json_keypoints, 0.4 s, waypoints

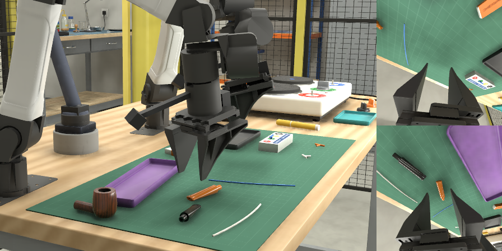R 369 -218 55, 6 18 -98, -91 41 2, 50. L 365 19 84, 27 -1 -96, -29 95 -9, 51. Camera 713 -1070 322, -37 91 -21, 92 38 1
{"right": {"points": [362.8, -239.1, 172.7, 401.3, -231.9, 54.0, 337.5, -203.2, 55.7]}, "left": {"points": [332.5, 19.1, 199.6, 354.9, 52.3, 81.0, 375.6, -15.3, 87.3]}}

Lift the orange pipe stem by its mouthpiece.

{"right": {"points": [362.8, -239.2, 172.7, 401.3, -232.0, 54.0, 337.5, -203.3, 55.7]}, "left": {"points": [335.5, -10.3, 195.6, 363.1, 32.4, 81.3, 374.4, -37.6, 79.9]}}
